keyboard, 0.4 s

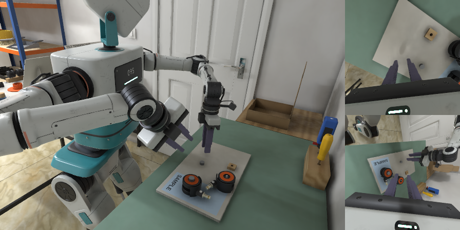R 48 355 563, 43 71 56, 61 -69 40, 30. L 165 528 804, 0 100 0, 13 0 -99, 33. Base. Camera 1372, 2 43 90, 100 -4 0

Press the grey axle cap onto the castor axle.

L> a20 s60 e11
